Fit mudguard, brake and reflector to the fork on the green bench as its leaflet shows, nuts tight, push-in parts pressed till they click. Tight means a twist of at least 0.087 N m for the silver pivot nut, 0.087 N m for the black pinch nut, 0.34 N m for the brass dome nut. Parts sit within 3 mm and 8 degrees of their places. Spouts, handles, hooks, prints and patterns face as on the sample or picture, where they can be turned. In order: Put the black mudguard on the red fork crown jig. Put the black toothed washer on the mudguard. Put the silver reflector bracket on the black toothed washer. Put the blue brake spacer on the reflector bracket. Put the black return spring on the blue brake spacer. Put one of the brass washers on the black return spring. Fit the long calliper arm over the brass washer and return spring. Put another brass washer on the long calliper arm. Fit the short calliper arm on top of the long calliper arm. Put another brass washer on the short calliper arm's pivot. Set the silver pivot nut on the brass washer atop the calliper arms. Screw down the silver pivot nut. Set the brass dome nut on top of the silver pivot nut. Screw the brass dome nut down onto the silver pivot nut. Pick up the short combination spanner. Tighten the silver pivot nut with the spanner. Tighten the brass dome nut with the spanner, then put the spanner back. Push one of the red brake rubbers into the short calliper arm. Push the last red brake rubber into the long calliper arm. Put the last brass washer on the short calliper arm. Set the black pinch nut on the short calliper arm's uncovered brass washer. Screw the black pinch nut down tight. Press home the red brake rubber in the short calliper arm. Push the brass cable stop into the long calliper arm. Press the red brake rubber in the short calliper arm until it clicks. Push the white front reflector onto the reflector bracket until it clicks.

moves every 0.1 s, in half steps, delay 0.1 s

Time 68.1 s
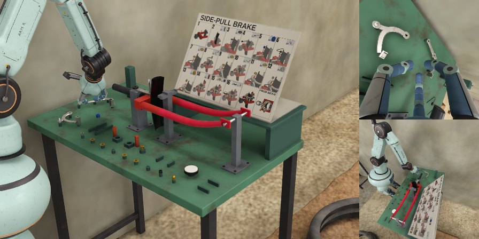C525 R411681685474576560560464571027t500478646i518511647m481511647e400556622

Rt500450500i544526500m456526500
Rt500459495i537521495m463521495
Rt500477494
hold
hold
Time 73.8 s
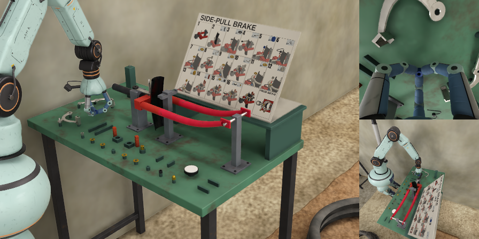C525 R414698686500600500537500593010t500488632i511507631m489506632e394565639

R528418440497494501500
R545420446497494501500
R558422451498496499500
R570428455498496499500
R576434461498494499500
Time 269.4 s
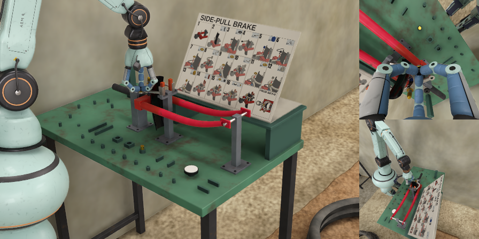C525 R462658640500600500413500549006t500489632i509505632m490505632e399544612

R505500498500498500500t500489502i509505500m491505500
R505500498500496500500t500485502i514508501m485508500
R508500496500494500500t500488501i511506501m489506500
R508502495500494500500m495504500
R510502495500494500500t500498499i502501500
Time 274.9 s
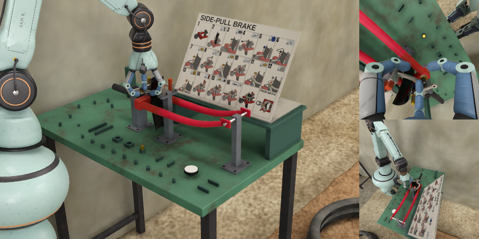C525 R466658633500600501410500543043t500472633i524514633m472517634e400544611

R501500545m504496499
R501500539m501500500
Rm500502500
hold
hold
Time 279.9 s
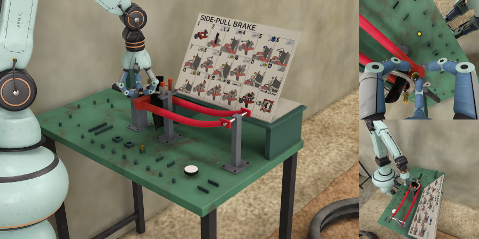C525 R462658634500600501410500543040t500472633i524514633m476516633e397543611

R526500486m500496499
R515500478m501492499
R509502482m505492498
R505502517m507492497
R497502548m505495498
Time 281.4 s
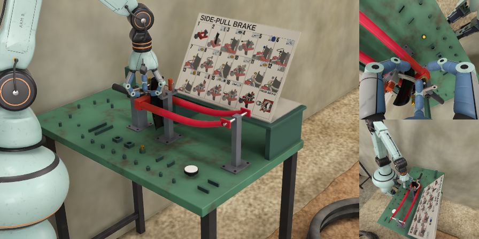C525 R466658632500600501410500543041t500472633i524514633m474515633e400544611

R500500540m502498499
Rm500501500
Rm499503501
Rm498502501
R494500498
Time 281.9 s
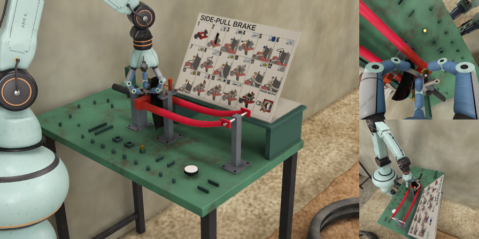C525 R466658638500600500410500543038t500472633i524514633m477513632e401544613

R473500486
R458500476
R483498481
R520500492
R532502493
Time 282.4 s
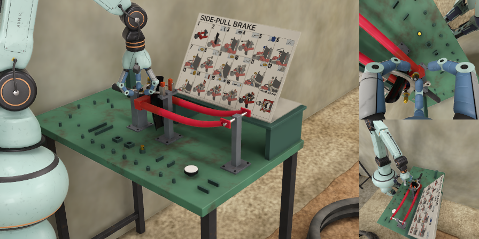C525 R462658635500600501410500543041t500472633i524514633m475516633e397543611

R527500484m501496499
R515500478m503494499
R506502483m505494498
R501502520m505496498
R497500550m502499499
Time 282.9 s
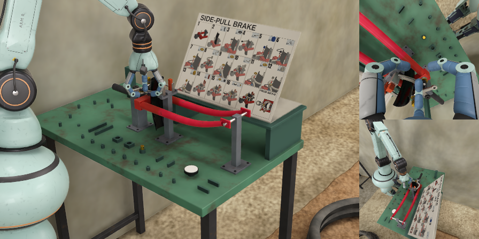C525 R466658632500600501410500543039t500472633i524514633m476513632e400544611

R475500527m500501500
R456500486m499502501
R480498478
R520498490
R534502493
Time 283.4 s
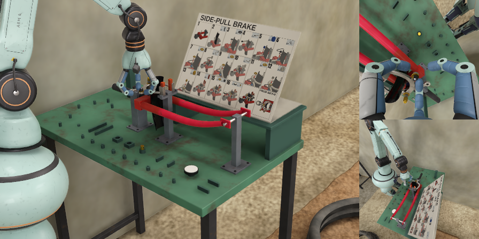C525 R462658635500600501410500543040t500472633i524514633m476517633e397543611

R526502486m500496500
R516502478m501492499
R511502481m503488498
R509504512m507485497
R505504538m511485496
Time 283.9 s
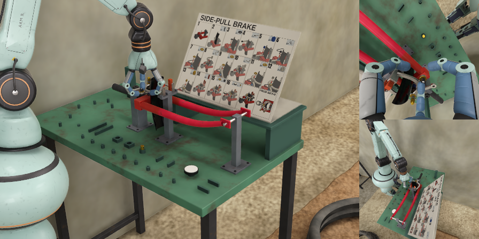C525 R466658633500600501410500543046t500472633i524514633m469521635e400544611

R502502535m507491497
R500500517m500499500
Rm498503501
Rm498504501
R495500496
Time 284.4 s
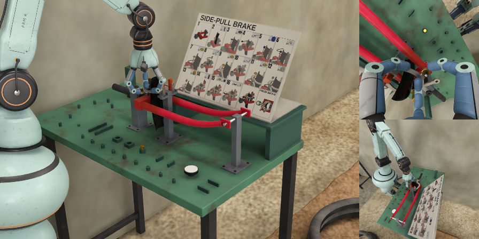C525 R466658638500600500410500543038t500472633i524514633m477512632e401544613

R473500486
R457498478
R483498483
R519500494
R532502495
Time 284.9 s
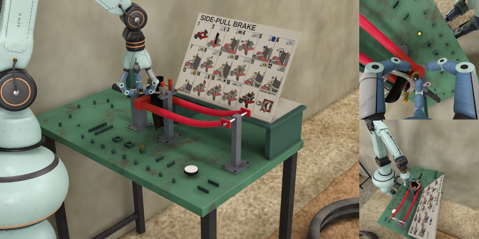C525 R461658635500600501410500543040t500472633i524514633m476514633e397543611

R524502485m500496500
R516500478m500492500
R509502482m504492498
R504502512m507492497
R501500545
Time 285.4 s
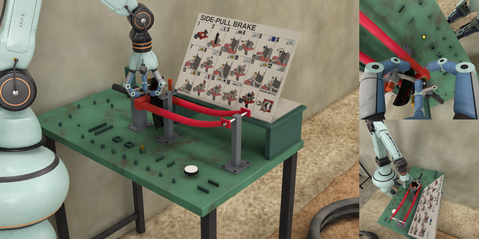C525 R466658632500600501410500543040t500472633i524514633m475513633e400544611

R500500540m501501500
hold
Rm499502501
hold
R500500500500498500500t500506500i495497500m505498500
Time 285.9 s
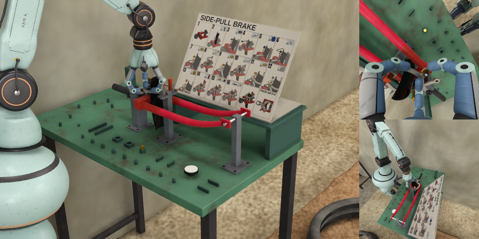C525 R466658638500600500410500543039t500472633i524514633m477513632e401544613

R497500501500490500500t500502499i497499499m503499499
R496500501501482498500t500508496i489494494m511494494
R493500502503472499500t500505500i496498500m504498500
R490500505503462499500t500507502m502499502
R488500504501456498500t500501502i499499503m501499503
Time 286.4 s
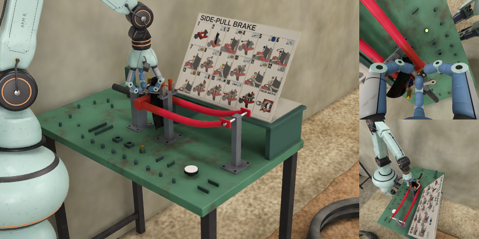C525 R465658639500600501404500527022t500480631i516510631m484509631e400544613

R486500503501454496500t500503500i497498501m502498501
R489500502503460499500t500505496i492495495m508495495
R492500504503470499500t500512492i484491488m516491488
R497500503501484498500t500502499i496498498m504498498
R500500500500494500500t500496504i505503505m496503504
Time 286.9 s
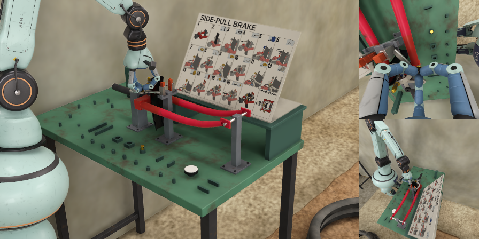C525 R462658640502600503400502492007t500488629i509505628m490505629e398543612

R500500500t500495504i506504505m495504504
Rt500497503
Rt500505501i497498501m503498501
hold
Rt500506499i495497499
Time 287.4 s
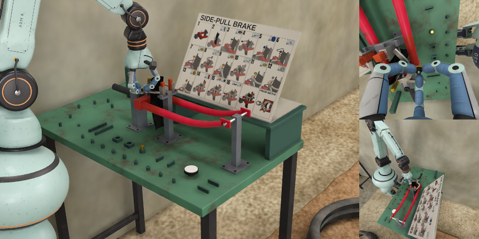C525 R462658640502600503400502491012t500487633i513507633m487508633e398543612

Rt500500499i495497499m505497499
Ri497499499m501499499
Rt500508494i491495492m510494492
Rt500516489i482490484m518489483
Rt500517488i481490482m519489482
R500500500500504500500t500515489i482489483
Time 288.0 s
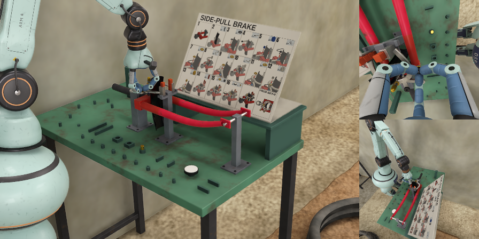C525 R462658640501600503400502491005t500489632i509505632m491505632e398543612

R500500500500516500500t500516488i481487481m521488480
R500500500502528501500t500517486i479486478m523487477
R500500500502534501500t500518485i478486476m524486475
R500500500500536500500
R500500500499538502500
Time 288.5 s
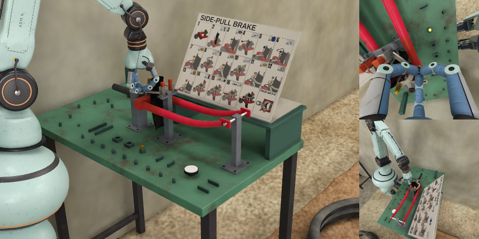C525 R463658640502600504400501509005t500490632i508506632m490506632e398543612

R500500500501536503500
R500500500502536501500
R500500500500536500500
R500500500499536502500
R500500500501536503500
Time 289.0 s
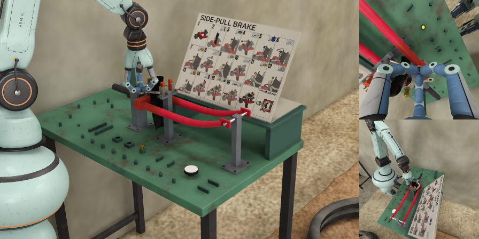C525 R462658640502600503409500541005t500490632i509506632m491506632e398543612

R500500500502538501500
R500500500502538501500
R500500500500536500500
R500500500500534500500i476486474
R500500500502522501500
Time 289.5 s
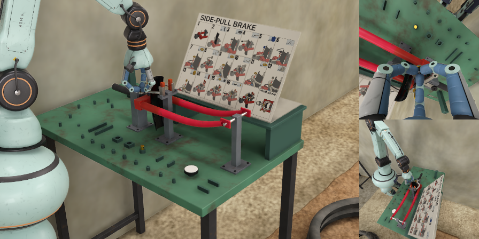C525 R462658640502600503428499569006t500490632i510505633m491507633e398543612

hold
hold
Rt500514490i480489482m518486482
Rt500505497i492496495m507495495
Rt500499500i501500500m499500500
Rt500497500i503502500m497502500
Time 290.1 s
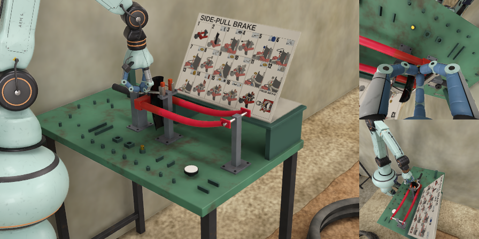C525 R462658640502600504435498576006t500489633i510504633m492507633e398543612

Rt500496500i503502500m496502500
hold
Ri501501500
Ri500501500m499499500
hold
Rm499498500
Ri500501500
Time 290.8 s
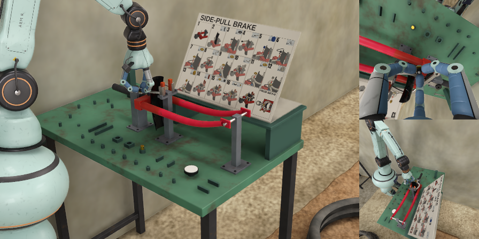C525 R462658640502600504435498576014t500485633i513507633m487508633e398543612

hold
hold
R500500500498488499500
R500500500498474499500
R500500500500466500500
R500500500500464500500
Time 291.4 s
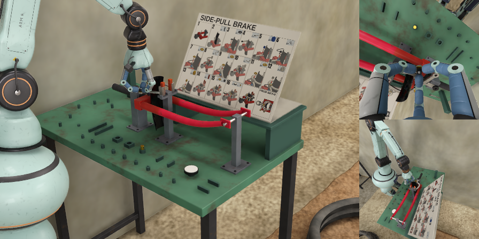C525 R462658640502600503426499567014t500485633i513508633m487508633e398543612

R500500500499466497500
R500500500499470497500
R500500500500476500500
R500500500500484500500
hold
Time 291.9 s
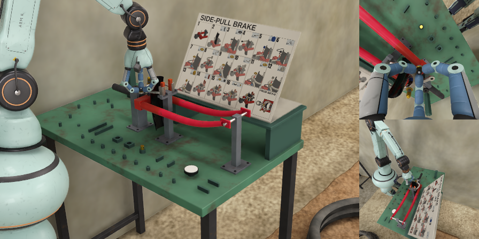C525 R462658640502600503410500544014t500485633i513508633m487508633e398543612

R499500502500498500500
hold
R500500500
Rt500505500i495497500m505497500
hold
Rt500505500i497499499m505497499
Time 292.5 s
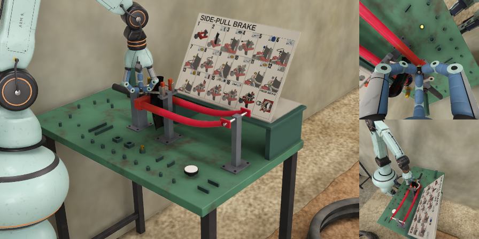C525 R462658640502600503410500543010t500488633i512507634m489506633e398543612

Rt500503498i494497495m505497496
Rt500510492i485491487m514492488
Rt500514489i479488481m519489482
R502500501500502500500t500513490m518490484
R502500501500516500500
R500500500500530500500
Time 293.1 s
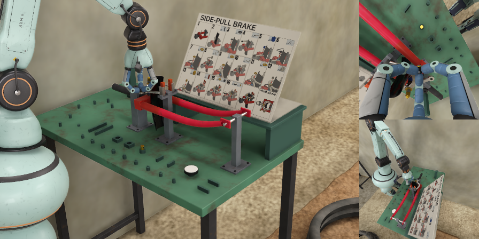C525 R462658640501600503410500545007t500490632i512507634m491505632e398543612

R500500500502536501500t500512490
R500500500502536501500
R500500500502538501500
R500500500500536500500
R500500500500522500500
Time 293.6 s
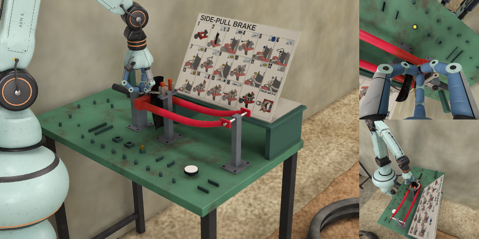C525 R462658640502600504430499571007t500490632i513505634m492507632e398543612

Rt500514489i475490478m518486482
Rt500516487i472490474m519484479
Rt500518485i470489471m521483476
Rt500514489i477490479m517487483
Rt500505496i491496494m507495495
Rt500499500i501500500m499500500
Rt500497500i503502500m497502500
Rt500496500
hold
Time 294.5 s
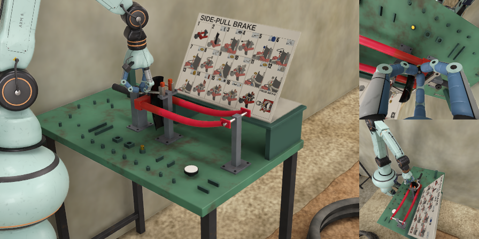C525 R463658640502600503434499576010t500488632i514505634m491509633e398543612

Ri500501500m498500500
Ri498501499m498499500
Rm498499500
Ri498501499
Rm499499500
R500500500500498500500
R500498500500486500500i499500500
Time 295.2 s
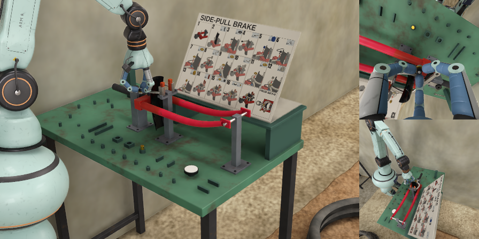C525 R462658640502600503435499576014t500485632i514507633m487508632e398543612

R500498500500472500500
R500498500498462499500
R498498499498458499500
R498500499501460498500
R500500500501464498500
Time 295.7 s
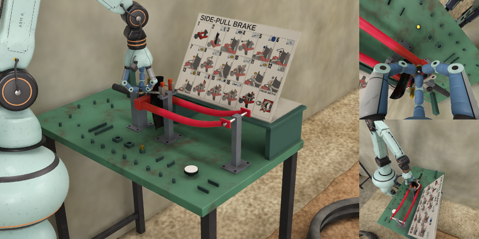C525 R462658640501600503415500553014t500485632i513507633m487508632e398543612

R500500500498472499500
R500500500498480499500
R500500500500490500500
hold
hold
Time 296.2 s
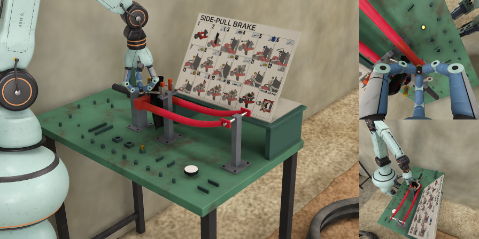C525 R462658640501600503407500536014t500485632i513507633m487508632e397543612

Rt500504501i495497500m504497500
hold
Rt500505500i495497499m504498500
Rt500500499i499500499m501500499
Rt500507495i490494492m510494492
Rt500514489i481489483m519489483
R500500500500502500500t500518485i476486475m524487476
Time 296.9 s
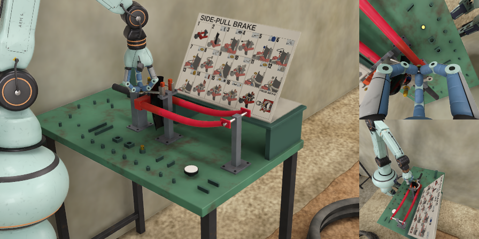C525 R462658640501600503407500536005t500489632i509505632m491505632e397543612

R500500500500514500500
R500500500500526500500
R500500500502532501500i476487475
R500500500502534501500m523486476
R500500500499534502500
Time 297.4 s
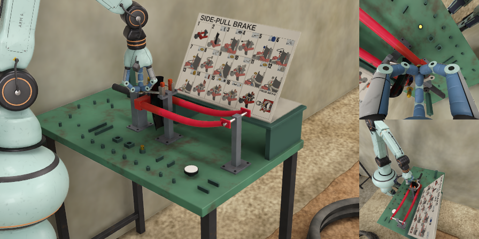C525 R462658640502600503414500551005t500490632i510504633m492506632e397543611

R500500500499534502500
R501500498502534501500
R501500498502534501500
R501502498500534500500
R501502498499532502500i474488473m521484475
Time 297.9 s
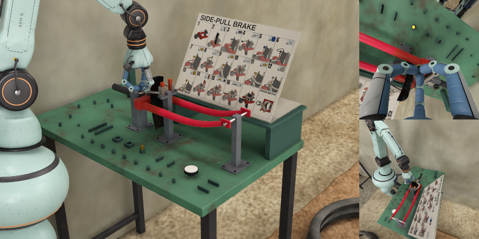C525 R462658640501600503433498574005t500489632i511504633m492507633e397543611

R501502498500522500500
hold
hold
Rt500514489i478491481m517487482
Rt500505497i491497495m507494495
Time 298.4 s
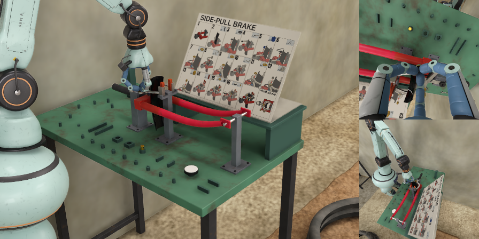C525 R462658640502600503446499584006t500489632i511503633m492508633e397543611

Rt500499500i501500500m499500500
Rt500496500i503502500m497502500
hold
Rm497501500
hold
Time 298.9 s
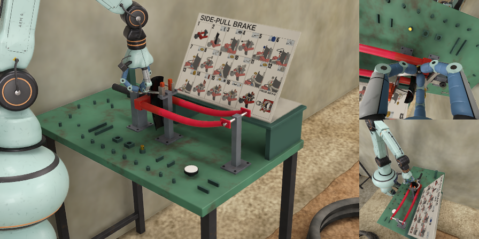C525 R462658640502600503446499584012t500486632i514505633m490509633e397543612

Ri500501500
Ri499502500m499499500
Rm499498500
Ri499501499
R500496500t500496500i503502499m496501500
R500482500500494500500
R504468499499486502500
R520464499499464502500
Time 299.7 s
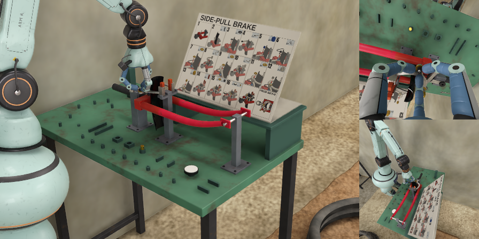C525 R462656640502600503444499583018t500482632i515508632m486509633e396543611

R537468497497442501500
R561474497497430501500
R573482499496430501500
R563494502496436499500
R542502502498448499500
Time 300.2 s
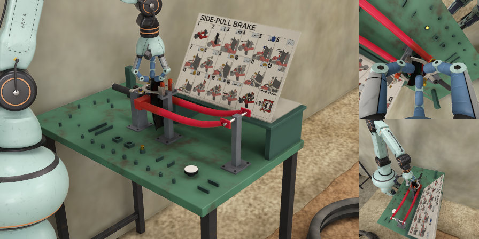C525 R474648639499600501411499546020t500482632i516509632m485509633e403545613

R521504501500470500500
R506502500501490498500
hold
hold
R500512500500500500500
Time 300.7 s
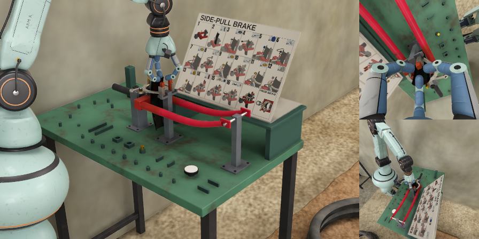C525 R480649640500600500403500523020t500481632i516509632m485509633e407547614

R500522500
R499526502
R499520502
R500512500
hold
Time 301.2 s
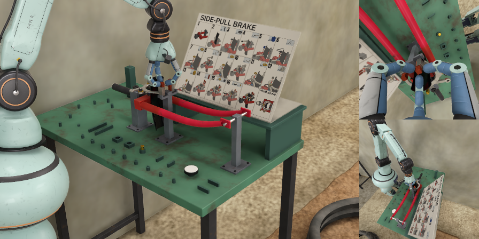C525 R480654640500600500403500523020t500481632i516509632m485509633e409547615

hold
hold
Rt500505500i496498500m504497500
hold
Rt500505500i496498500m504497500
Rt500504500i496498500m505497500
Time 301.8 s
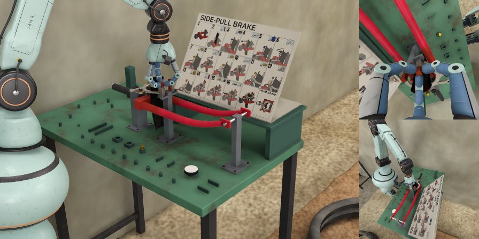C525 R480654640500600500403500523013t500486633i513507632m487507633e409548615

Rt500499500i496498500m500500499
Ri496498500
Rt500504497i496498497m506496496
Rt500511494i490495492m514492491
Rt500513492i487493488m517490488
